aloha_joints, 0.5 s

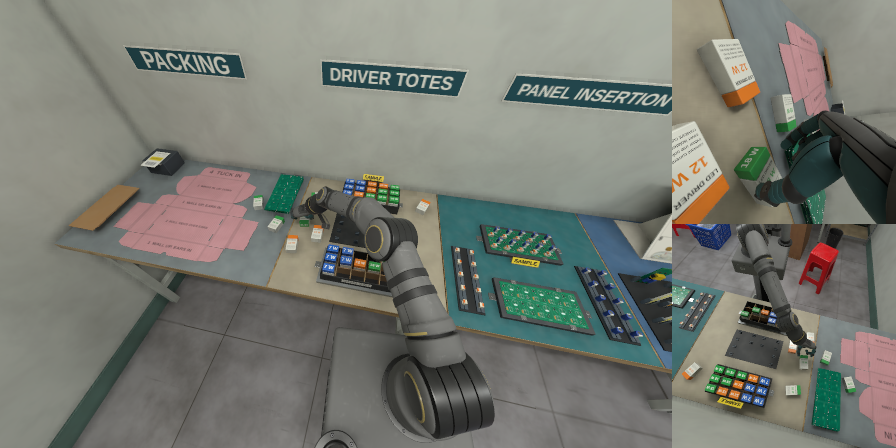R joints -16 73 24 52 18 27 -101, 590 364 47, 42 4 -91, -11 99 0, 32, tips 13 9 105, 13 70 105, 6 37 62. Torso joints 540. Base. Camera 15 168 752, 62 7 -78, 12 -99 0
[-0.286, 1.272, 0.427, 0.911, 0.319, 0.474, -1.764, 0.40, 0.013, 0.009, 0.105, 0.013, 0.070, 0.105, 0.006, 0.037, 0.062, 0.540, 0.000, 0.000, 0.000]

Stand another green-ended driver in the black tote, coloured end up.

[-0.290, 1.364, 0.445, 0.855, 0.313, 0.443, -1.806, 0.33, 0.013, 0.013, 0.105, 0.013, 0.067, 0.105, 0.006, 0.037, 0.060, 0.540, 0.000, 0.000, 0.000]
